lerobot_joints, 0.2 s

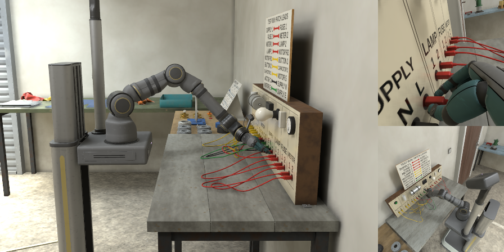R joints -19 58 -21 83 97 -38 22, 666 -102 79, 83 -16 -54, -18 -98 1, 2, tips 11 30 103, 13 55 106, 5 34 54. Torso joints 559. Base. Camera 318 -1593 499, 2 98 -21, 100 -2 0
{"j1.pos": -19.3, "j2.pos": 57.9, "j3.pos": -21.3, "j4.pos": 83.2, "j5.pos": 97.5, "j6.pos": -38.1, "j7.pos": 22.2, "grip.pos": 3, "thumb_x.pos": 11.4, "thumb_y.pos": 29.6, "thumb_z.pos": 103.3, "index_x.pos": 12.9, "index_y.pos": 55.1, "index_z.pos": 106.1, "middle_x.pos": 4.5, "middle_y.pos": 33.8, "middle_z.pos": 53.6, "t1.pos": 558.7, "forward.pos": 0.0, "left.pos": 0.0, "turn_left.pos": 0.0}

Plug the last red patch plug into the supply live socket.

{"j1.pos": -19.3, "j2.pos": 57.9, "j3.pos": -21.3, "j4.pos": 83.2, "j5.pos": 97.5, "j6.pos": -38.1, "j7.pos": 22.1, "grip.pos": 31, "thumb_x.pos": 12.5, "thumb_y.pos": 11.2, "thumb_z.pos": 104.3, "index_x.pos": 12.9, "index_y.pos": 66.3, "index_z.pos": 105.9, "middle_x.pos": 5.5, "middle_y.pos": 34.9, "middle_z.pos": 58.3, "t1.pos": 558.7, "forward.pos": -0.1, "left.pos": 0.2, "turn_left.pos": 0.0}
